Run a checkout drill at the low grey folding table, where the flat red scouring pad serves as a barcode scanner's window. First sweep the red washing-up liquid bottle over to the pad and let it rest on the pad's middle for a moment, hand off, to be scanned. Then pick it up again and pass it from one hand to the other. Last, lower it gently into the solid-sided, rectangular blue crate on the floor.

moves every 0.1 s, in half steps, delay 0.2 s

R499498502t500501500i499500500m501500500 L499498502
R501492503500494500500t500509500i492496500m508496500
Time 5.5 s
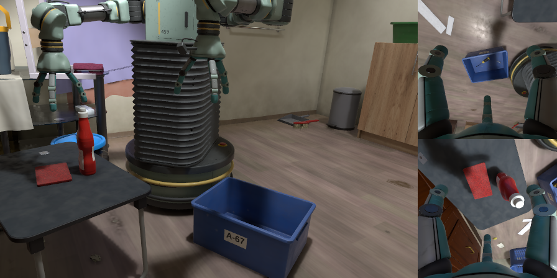C518 R385552487500600500597500476142t500418647i571541647m429541647e357487552 L500535462500600500403500524142t500582647i571459647m429459647e551476510

R505482504500482500500t500512500i490494500m510494500
R513466506500466500500t500511500i491494500m509494500
R520454511500448500500t500508499i491495499m509495499 L501496503
R527450513500434500500t500506500i491495500m509495500
R531454515500426500500t500505500i491495500m509495500
R537464517500422500500t500506500i490494500m510494500
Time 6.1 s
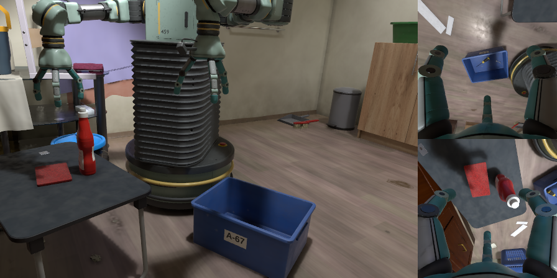C518 R387547488500600500600500495116t500433647i557533647m443533647e357482551 L500535462500600500403500524142t500582647i571459647m429459647e551476510

R542474518500422500500t500507500i490494500m510494500
R546486520500422500500t500508500i490494500m510494500
R549498523500424500500t500508500i490494500m510494500
R546506520501432498500t500508500i496497500m504497500
R539510517501446498500t500508500i496497500m504497500
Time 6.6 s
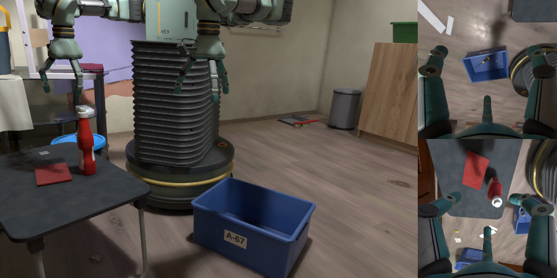C518 R395542491500600500588500547087t500444647i542525647m458524647e357477550 L500535462500600500403500524142t500582647i571459647m429459647e551476510

R528508511501464498500t500508500i496498500m504498500
R516504508500480500500t500503500i494497499m506497499
Rt500513498i481489495m519489495
Rt500505500i499500500m501500500
Rt500506499i497498499m503498499
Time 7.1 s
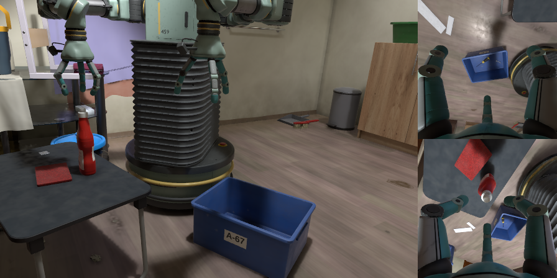C518 R401543493500600500570500572068t500454647i534520646m466520646e359477549 L500535462500600500403500524142t500582647i571459647m429459647e551476510

Rt500498501i509505502m491505502
hold
hold
R499496504
hold
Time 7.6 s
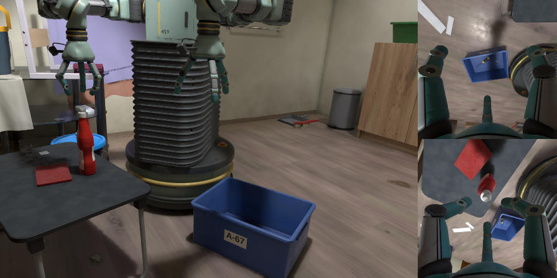C518 R401543493500600500569500572064t500459647i534520646m466520646e359477549 L500535462500600500403500524142t500582647i571459647m429459647e551476510

hold
R499496502
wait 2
R499508502
R497522501
R498542499
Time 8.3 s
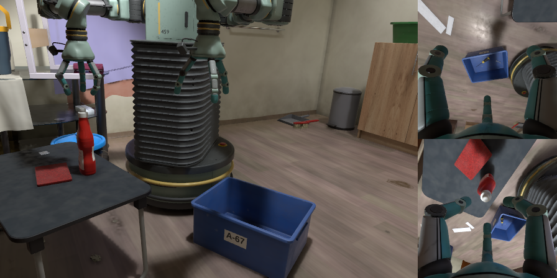C518 R401543494500600500569500572066t500459647i535520647m465520647e359477549 L500535462500600500403500524142t500582647i571459647m429459647e551476510

R496556499
R498562499
R497562501
R498552499
R498544499
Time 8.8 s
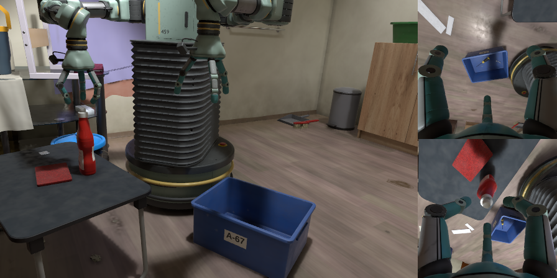C518 R401553493500600501569500572066t500459647i535520647m465520647e360484549 L500535462500600500403500524142t500582647i571459647m429459647e551476510

R500532500
R499522502
hold
R499504502
hold
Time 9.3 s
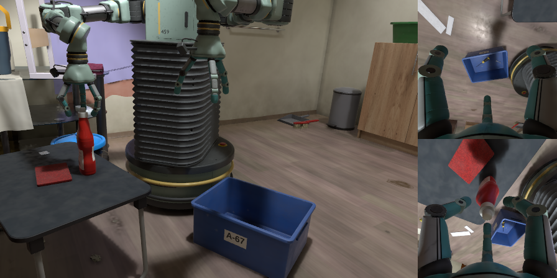C518 R400561493500600501569500572066t500459647i535520647m465520647e360488549 L500535462500600500403500524142t500582647i571459647m429459647e551476510

hold
hold
Rt500509500i493496500m507496500
Rt500512500i490494500m510494500
Rt500513500i490494500m510494500
Rt500513500i489494500m511494500
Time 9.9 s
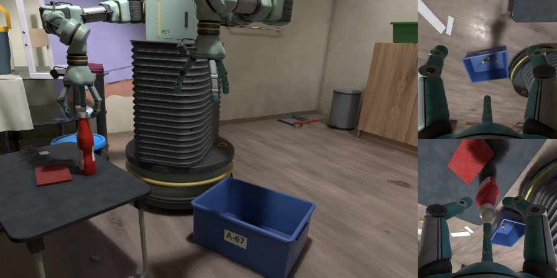C518 R400561493500600500569500572053t500466647i530517647m470517647e360488549 L500535462500600500403500524142t500582647i571459647m429459647e551476510

Rt500513500i489494500m511494500
Rt500506500i490495500m510495500
Rt500505500i495497500m501500500
Rt500507497i494496497m508495496
Rt500518492i482489489m521487488
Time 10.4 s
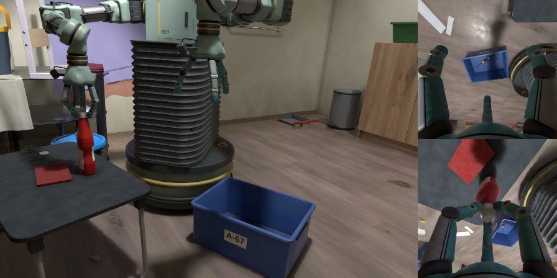C518 R401561493500600500569500572027t500480648i518510647m480512648e360488549 L500535462500600500403500524142t500582647i571459647m429459647e551476510

Rt500520489i478487485m525485484
Rt500518490i480488487m524486486
hold
R501494503t500519490i478488486m525484484
R501490503t500521489i476487485m527483483
R499478502i476487484m527483482
R497460501
R489446496498496499500t500524487i473485481m531481479
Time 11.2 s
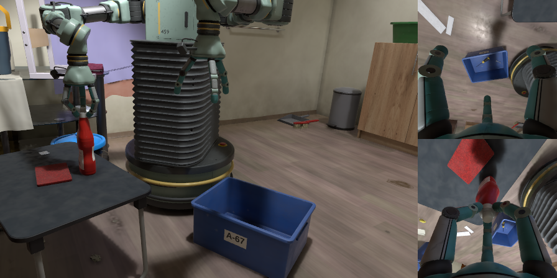C518 R401561493500600501569500572023t500482646i516509646m481511647e360488549 L500535462500600500403500524142t500582647i571459647m429459647e551476510

R477442492498492499500t500527484i470483477m533479475
R453448484500488500500t500529482i467481474m536478471
R428464476500482500500
R410482468500478500500i467482474
R400496464500474500500
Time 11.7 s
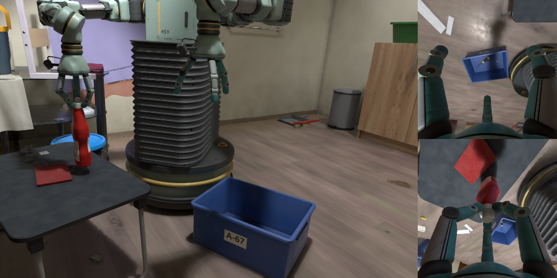C518 R394552491500600500565500576023t500482646i516509646m481511646e358482550 L500535462500600500403500524142t500582647i571459647m429459647e551476510

R406502466500476500500
R420502473500480500500
R447500482497486501500
R472496490497492501500
hold
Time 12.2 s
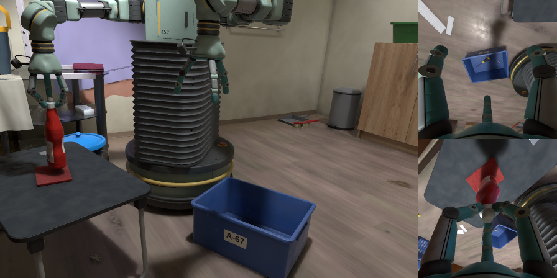C518 R377553484501600501553499585023t500482646i516509646m481511646e357481551 L500535462500600500403500524142t500582647i571459647m429459647e551476510

R496494501
hold
hold
R499500502500500500500
R500506500
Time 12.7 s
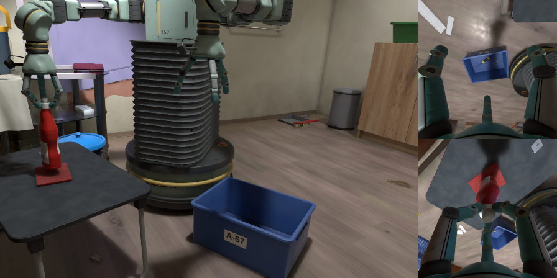C518 R375553484500600500552500586023t500482646i516509646m481511646e357481551 L500535462500600500403500524142t500582647i571459647m429459647e551476510

R500516500
R500520500
R499522502
R499518502
R502512501
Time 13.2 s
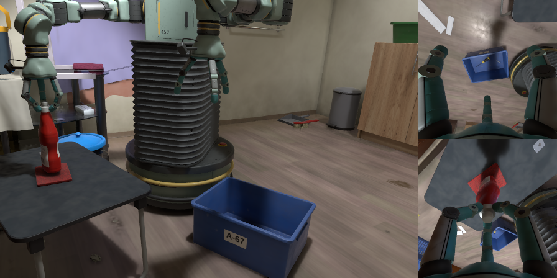C518 R375557484500600500552500586023t500482646i516509646m481511646e358483551 L500535462500600500403500524142t500582647i571459647m429459647e551476510

R502506501
hold
hold
hold
R501502503t500515493i482490490m520487489
Rt500499500i499500500m501500500
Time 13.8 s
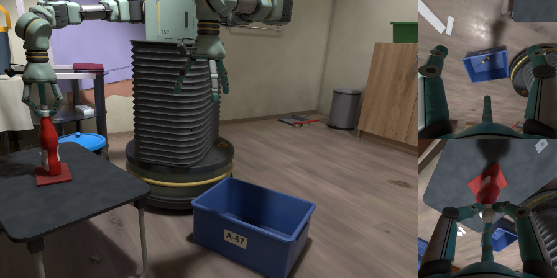C518 R375559483500600500552500586023t500482646i516510646m481511646e358485550 L500535462500600500403500524142t500582647i571459647m429459647e551476510

Rt500499500i501501500m499501500
Rt500498500i502501500m498501500
Rt500497500i502502500m497501500
Rt500491500i507504500m494503500
Rt500481500i515509500m487507500
Rt500481500i516509501m488507500
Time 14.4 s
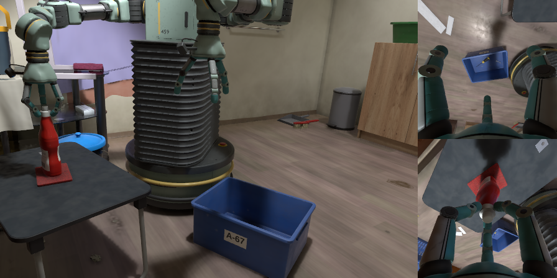C518 R375560483500600500552500586031t500478646i519511646m478513647e358485550 L500535462500600500403500524142t500582647i571459647m429459647e551476510

Rt500489500
Ri505503500
hold
hold
R499490502
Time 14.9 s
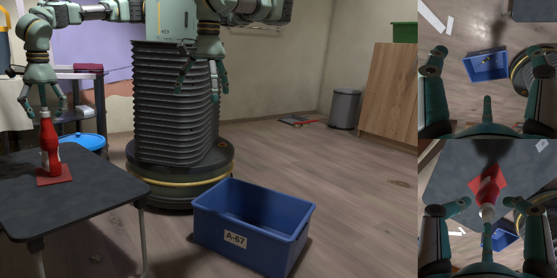C518 R375560483500600500552500586065t500459647i535521647m465520647e358485550 L500535462500600500403500524142t500582647i571459647m429459647e551476510

R499476502
R499454504
R498432506499500497500
R490420516496500492500
R477422532491500484500
R456446555480502470500
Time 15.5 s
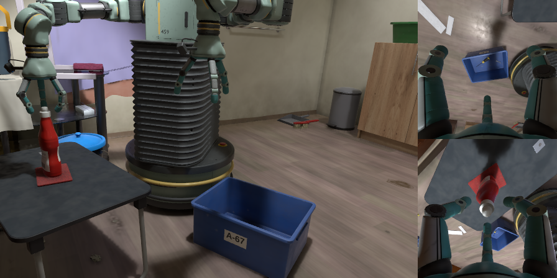C518 R375553484501600500552500586066t500459647i535521647m465520647e356480552 L500535462500600500403500524142t500582647i571459647m429459647e551476510

R438478578470504456500
R429514592464504444500
R429540592460504436500
R438562583457504433500
R450582568456504430500
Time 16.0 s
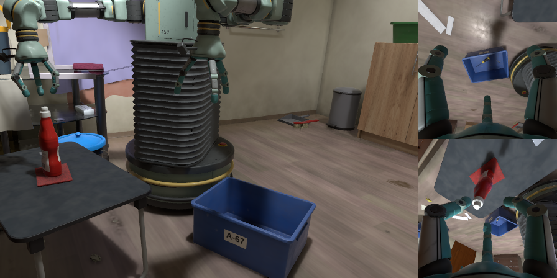C518 R366547496525595484553501585066t500459647i535521647m465520647e335486578 L500535462500600500403500524142t500582647i571459647m429459647e551476510

R464600551455506432500
R476616534457506433500
R485614520461506440500
R494600511468506451500
R500570506475504466500
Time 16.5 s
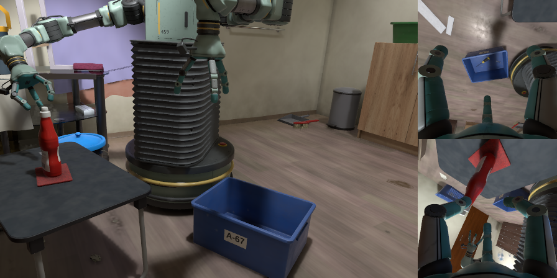C518 R359564506563566459555500584066t500459647i535521647m465520647e332507598 L500535462500600500403500524142t500582647i571459647m429459647e551476510

R503538503
hold
hold
hold
hold
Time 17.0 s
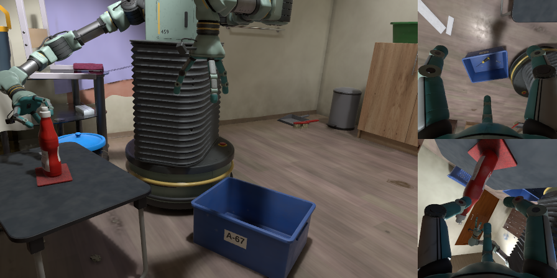C518 R359576507573547450557500582066t500459647i535521647m465520647e338517597 L500535462500600500403500524142t500582647i571459647m429459647e551476510

hold
hold
R504496499
hold
R504496499
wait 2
Rt500477500i490494502m511494501
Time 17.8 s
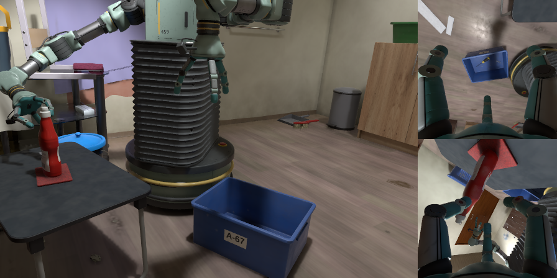C518 R360576507573547450557500582066t500459647i535521647m465520647e338517596 L500535462500600500403500524142t500582647i571459647m429459647e551476510

Rt500483501i491494502m510494501
Rt500481500i490494501m511494501
Rt500488500i488493499m512493499
Rt500489500i487492498m513493498
Rt500490499i487492497m513492497
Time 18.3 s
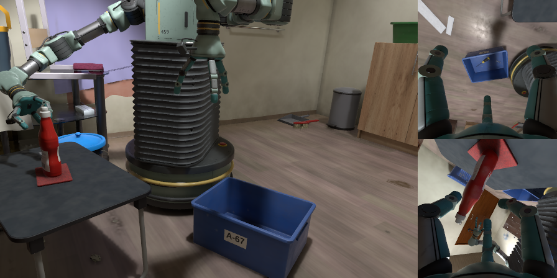C518 R360576507573547450557500582063t500436648i524514648m477513648e338517596 L500535462500600500403500524142t500582647i571459647m429459647e551476510

Rt500490499i487492496m513492496
Rt500491499i487493496m513493496
Rt500492499i489494496m510494496
Rt500492498
Rt500491497
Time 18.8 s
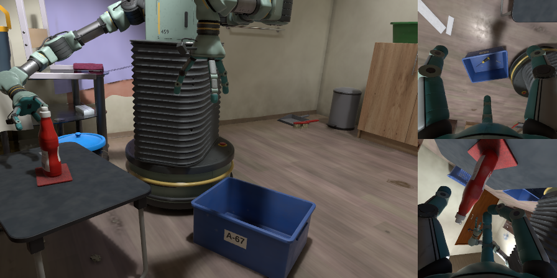C518 R360576507573547450557500582046t500421646i507503644m494503644e338517596 L500535462500600500403500524142t500582647i571459647m429459647e551476510

Rt500492497
Rt500493497
Rt500494498
Rt500494498
hold
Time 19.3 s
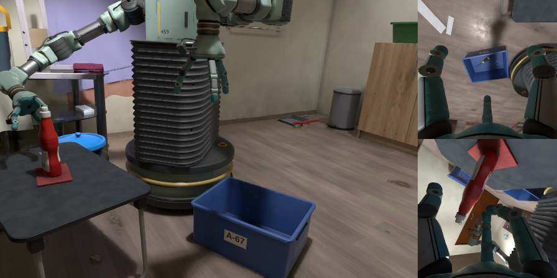C518 R360576507573547450557500582053t500408642i506502644m494501644e338517596 L500535462500600500403500524142t500582647i571459647m429459647e551476510

hold
R499496502
hold
hold
R501496503
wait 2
R512500496
R523506487
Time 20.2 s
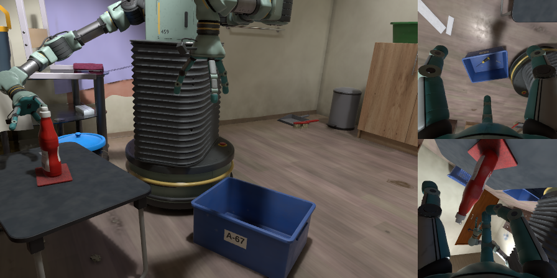C518 R360576507573547450557500582056t500405641i506502644m494501644e338517597 L500535462500600500403500524142t500582647i571459647m429459647e551476510

R542512476
R556518466
R566522461
R569522458
R563520458
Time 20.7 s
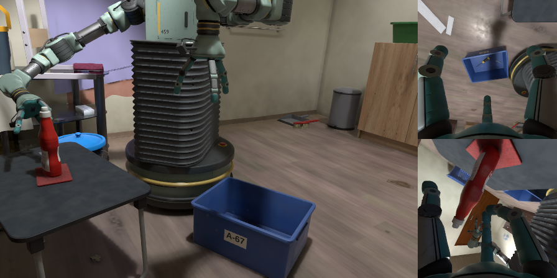C518 R367579502573547450557500582056t500405641i506502644m494501644e341520593 L500535462500600500403500524142t500582647i571459647m429459647e551476510

R552514458
R539510460
R529506465
R518502472
R513500481
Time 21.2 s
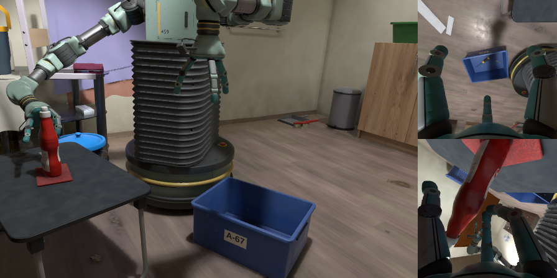C518 R377582493573547450556500583056t500405641i506502644m494501644e347524585 L500535462500600500403500524142t500582647i571459647m429459647e551476510

R508498490
hold
hold
hold
Rt500509503
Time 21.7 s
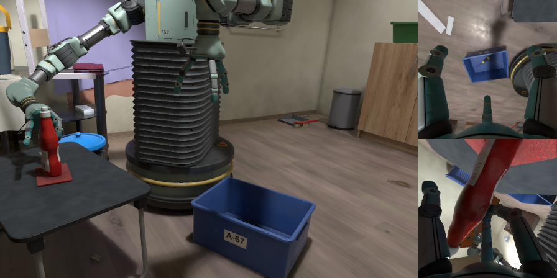C518 R379583491573547450557500582056t500405641i506502644m494501644e349524583 L500535462500600500403500524142t500582647i571459647m429459647e551476510

Rt500511505
Rt500532511
Rt500533509
Rt500534506
Rt500534501
Rt500534498
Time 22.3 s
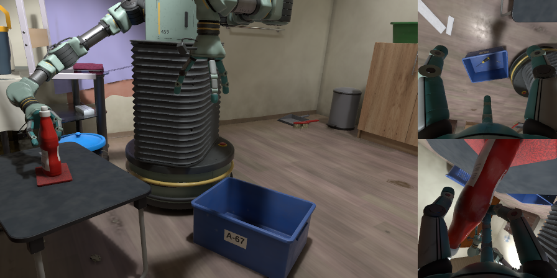C518 R379583491573547450557500582034t500438652i506502644m494501644e349524583 L500535462500600500403500524142t500582647i571459647m429459647e551476510

Rt500534497i492493494m507495495
Rt500535495i487486489m511487491
Rt500535495i487483489m511481489
Rt500535494m509479488
hold
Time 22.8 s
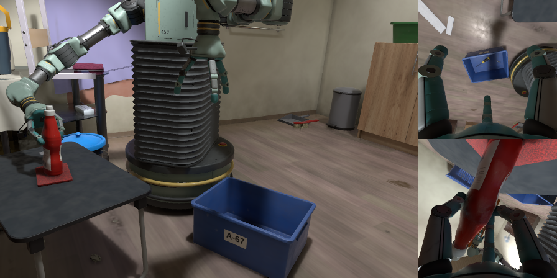C518 R379582491573547450557501582033t500448653i507509645m495509645e348524583 L500535462500600500403500524142t500582647i571459647m429459647e551476510

Ri488484489m509479488
R502498501
hold
hold
hold
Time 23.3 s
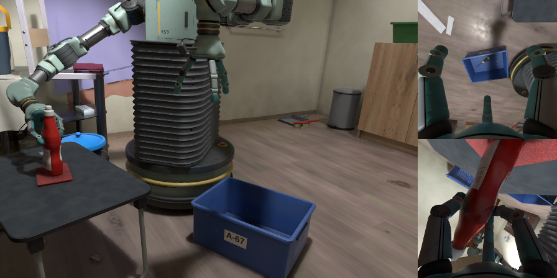C518 R379583491573547450557501582032t500447653i506508645m495507644e349524583 L500535462500600500403500524142t500582647i571459647m429459647e551476510

R501488503 L485490506500508500500t500492500i493504500m507504500
R503476503 L467480510500516500500t500488500i489506500m511506500
R508456503 L435470516500530500500t500489500i490506500m510506500
R516438497 L412464523500538500500t500492500i491505500m509505500
R542434495 L391468529500542500500t500494500i490506500m510506500
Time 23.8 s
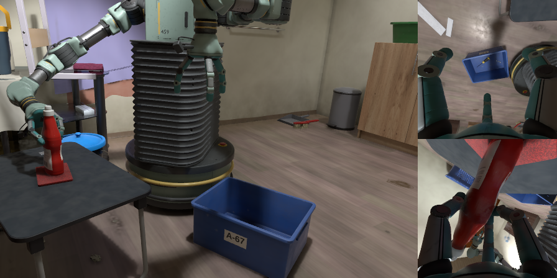C518 R379581491573547450557500582031t500448653i506508645m495507644e347523584 L496533463500600500405500531125t500571647i561465647m439465647e549474509

R566442493 L382478532500542500500t500495500i490506500m510506500
R596460490 L377490533500540500500t500494500i491506500m509506500
R614474488 L377500533499536502500t500493500i490506500m510506500
R625486485 L377508533499532502500t500492500i490506500m510506500
R630492484 L382512532499530502500t500492500i490505500m510505500e398516491
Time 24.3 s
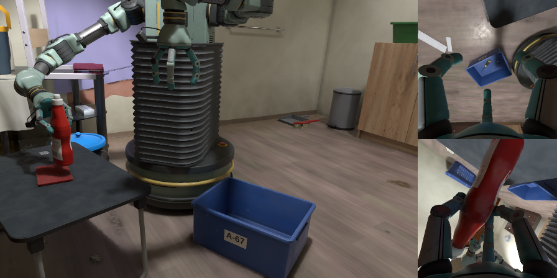C518 R392572489573547450557500582031t500448653i506508645m495507644e345521585 L472530469501600500417500556097t500561647i547473647m453473647e532471505

R630492483 L400512528500524500500t500492500i495502500m505502500
R632492485 L425508521500518500500t500491500i496502500m504502500
R632492485 L456504513t500492500i496502500m504502500
R631494487 L478502508499506502500t500498500i499501500m501501500
R632492485498498499500 Lt500492498i488507497m512507497
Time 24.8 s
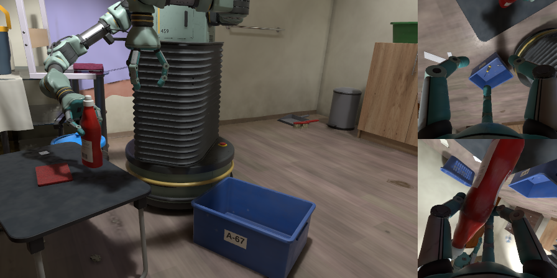C518 R418572485573547450557500582031t500448653i506508645m495507644e351523578 L453532473501600500427500569074t500548647i538478647m462478647e517472505

R632492485 Lt500496500i499501500m501501500
R630494484 Lt500495500
R625494487
R605494489 Li502499500m498499500
R580494493
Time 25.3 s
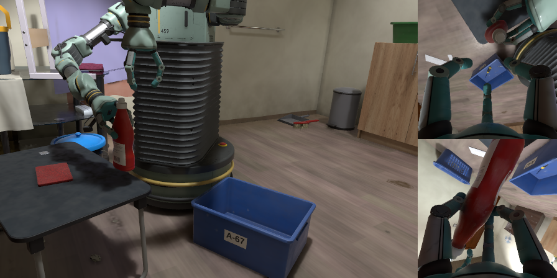C518 R444571482574546451556500583031t500448653i506508645m495507644e362523566 L452532474500600500428500569065t500541647i535480647m465480647e516473505

R548492495
R523494499
hold
R501494503499500502500
hold
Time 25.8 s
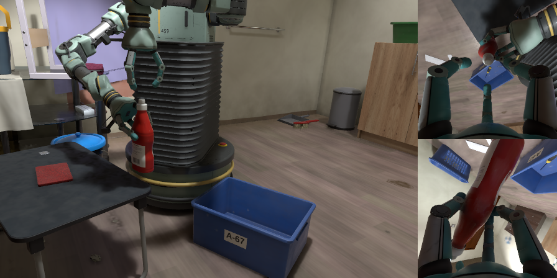C518 R454571480574546451556500583031t500448653i506508645m495507644e367521560 L452532474500600500428500569066t500541647i535480647m465480647e516473505

hold
R501494504
hold
hold
hold
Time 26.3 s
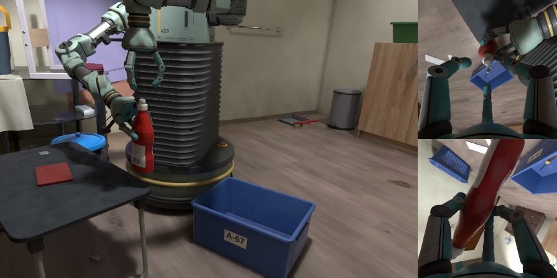C518 R454571480573547451556500583031t500448653i506508645m495507644e367521560 L452532474500600500428500569066t500541647i535480647m465480647e516473505

hold
L501496503
L501494504
hold
hold
L501496503
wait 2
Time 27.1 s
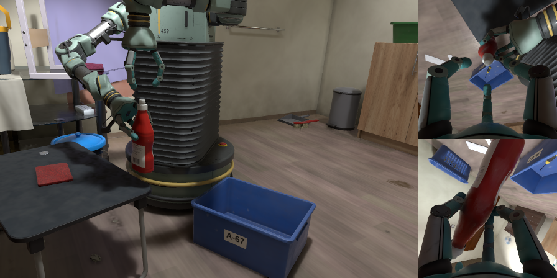C518 R454571480573547451556500583031t500448653i506508645m495507644e367521560 L453532474500600500428500569066t500541647i535480647m465480647e516473505

L501506503
L503520503
L503538505
L503552505
L502558507
L502556507
L503548505
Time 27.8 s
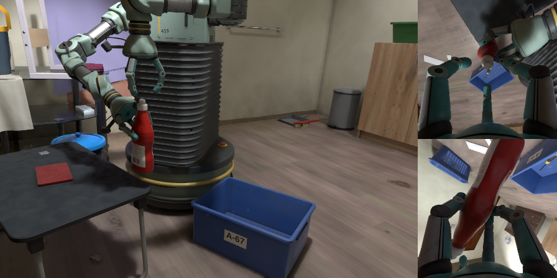C518 R454571480573547451556500583031t500448653i506508645m495507644e367521560 L453540474500600501428500569066t500541647i535480647m465480647e516477505

L501540503
L502530501
L501520503
L501510503
hold
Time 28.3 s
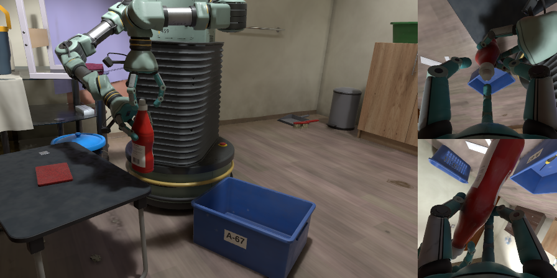C518 R454571480573547451556500583031t500448653i506508645m495507644e367521560 L453548475500600500428500569066t500541647i535480647m465480647e516483505

hold
hold
Lt500496500i496502500m504502500
Lt500488500i490506500m510506500
Lt500488500i490506500m510506500
Lt500488500i490506500m510506500
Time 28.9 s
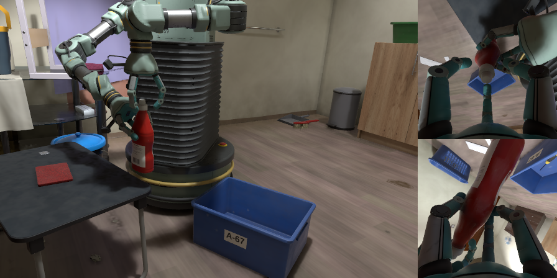C518 R454571480573547451556500583031t500448653i506508645m495507644e367521560 L453549475500600500428500569058t500536647i532482647m468482647e517483505

Lt500488500i489506500m511506500
Lt500489500i489506500m511506500
Lt500496498i494503498m506503498
Lt500487494i483510491m517510491
Lt500478488i473516482m527515482
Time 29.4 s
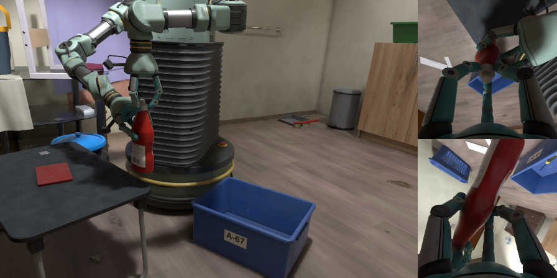C518 R454571480573547451556500583031t500448653i506508645m495507644e367521560 L453549475500600500428500569027t500521647i519489647m481489647e517483505

Lt500474485i469518477m531518477
Li468518477
Lt500475485i468519476m531518477
Lt500475485m532518476
Lt500474485i467520475
Li467520474m533519475
Lt500473484i466520473m534519474
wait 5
R501496503500500500500t500518499i494493496m503496499
Rt500501500i501500500m499500500 L499494502
Rt500498500i502500500m498500500
